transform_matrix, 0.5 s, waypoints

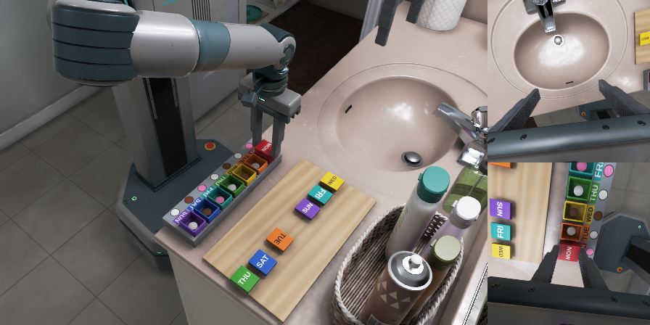R 474 -76 61, 0 0 -100, -99 -10 0, 43. L 550 283 243, 0 0 -100, 0 -100 0, 128. Camera 899 -579 726, -47 48 -74, 71 70 0
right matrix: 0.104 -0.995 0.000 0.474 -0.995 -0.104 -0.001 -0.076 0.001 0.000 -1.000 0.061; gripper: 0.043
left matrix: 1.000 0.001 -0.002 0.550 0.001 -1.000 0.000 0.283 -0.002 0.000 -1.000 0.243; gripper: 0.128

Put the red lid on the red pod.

right matrix: 0.105 -0.994 0.002 0.475 -0.994 -0.105 0.000 -0.076 0.001 -0.002 -1.000 0.056; gripper: 0.054
left matrix: 1.000 0.001 -0.001 0.549 0.001 -1.000 0.001 0.282 -0.001 -0.001 -1.000 0.243
